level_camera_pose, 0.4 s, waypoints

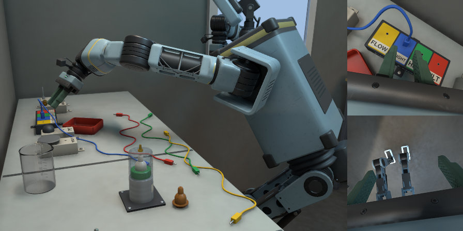R 204 254 1579, 0 100 0, 49 0 87, 110. L -439 322 1223, -56 72 -41, -63 -5 78, 28. Base. Camera 1273, 0 29 96, 100 -1 0
R551564645500600500549500587110 L390581556444572459437495578028 B500500500

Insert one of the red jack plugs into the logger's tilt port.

L404569563450580467419469550028
